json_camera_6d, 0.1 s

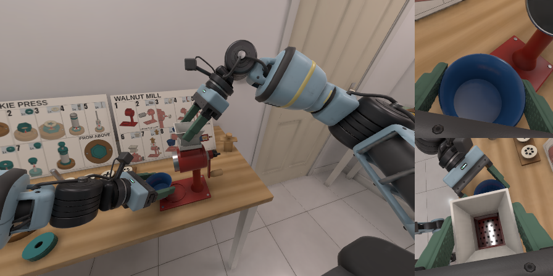R -57 -23 369, -63 74 21, -29 -48 83, 65. L -150 146 450, 49 11 87, 80 34 -50, 84. Base. Camera 434, 0 -83 -55
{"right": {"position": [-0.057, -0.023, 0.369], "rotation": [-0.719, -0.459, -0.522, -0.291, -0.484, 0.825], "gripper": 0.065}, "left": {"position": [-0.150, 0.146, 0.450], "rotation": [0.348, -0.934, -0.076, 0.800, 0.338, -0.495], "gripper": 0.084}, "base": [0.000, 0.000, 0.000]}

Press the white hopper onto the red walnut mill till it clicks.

{"right": {"position": [-0.057, -0.021, 0.370], "rotation": [-0.718, -0.459, -0.523, -0.291, -0.484, 0.825], "gripper": 0.055}, "left": {"position": [-0.150, 0.146, 0.450], "rotation": [0.348, -0.934, -0.076, 0.800, 0.338, -0.495], "gripper": 0.080}, "base": [0.000, 0.000, 0.000]}
